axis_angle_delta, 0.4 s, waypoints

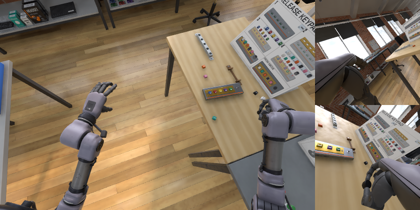R 513 -432 59, 0 0 -100, 95 -31 0, 8, tips 15 28 108, 22 59 110, 5 44 63, -12 42 56, -28 39 52. L 428 271 108, 63 -10 -77, -77 4 -63, 96, tips 15 12 123, 26 -105 124, 5 -106 125, -16 -106 122, -40 -102 103. Base. Camera 215 11 683, 36 7 -93, 20 -98 0

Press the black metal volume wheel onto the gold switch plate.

right position: 8.6 5.1 0.0; rotation: 0.01 -0.01 1.00 16.0; gripper: 0.0; thumb: 0.3 1.2 -0.4; index: -0.1 -1.2 -0.7; middle: 0.0 0.0 0.0; ring: 0.0 0.1 0.0; little: 0.0 0.0 0.0
left position: 0.0 0.0 0.0; rotation: -0.48 0.18 -0.86 0.1; thumb: 0.0 0.0 0.0; index: 0.0 0.0 0.0; middle: 0.0 0.0 0.0
base: 0.0 0.0 0.0
